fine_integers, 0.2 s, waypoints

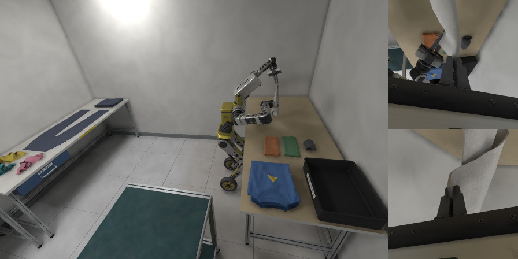R 407 44 1063, 62 69 -37, -78 49 -40, 3. L 393 155 1256, 26 -46 -85, 94 -10 34, 4. Base. Camera 148 -1687 1913, -29 79 -54, 96 26 -13
40722,4378,106293,-11718,15736,2559,332,39329,15467,125624,19892,16584,-1393,446,0,0,0

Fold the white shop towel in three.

40465,3005,107054,-12505,15981,2117,0,39181,15669,125529,19842,16840,-1561,227,-14,-8,0
